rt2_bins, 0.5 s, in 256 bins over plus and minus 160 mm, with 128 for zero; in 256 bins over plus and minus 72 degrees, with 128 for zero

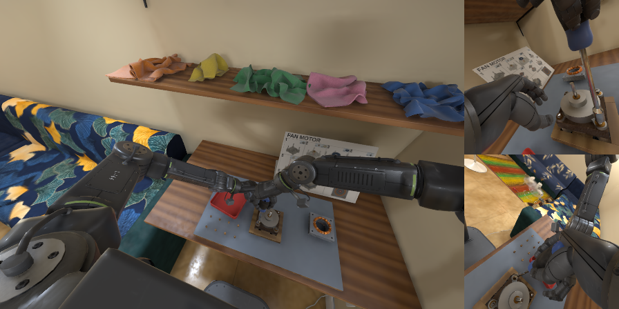R 398 6 246, -8 -9 -99, -20 98 -7, 19, tips 13 22 104, 20 52 105, 5 56 105, -8 36 46, -18 35 43. L 479 35 138, -3 -45 -89, -64 70 -33, 26, tips 12 -20 104, 20 -59 106, 5 -58 105, -8 -34 55, -18 -33 50. Base. Camera 130 26 753, 66 23 -71, 33 -94 0

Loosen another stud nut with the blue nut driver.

0 129 126 129 129 129 172 242 128 128 128 128 128 128 128 128 128 128 128 128 128 128 128 128 129 128 128 128 128 173 128 128 128 128 128 128 128 128 128 128 128 128 128 128 128 128 128 128
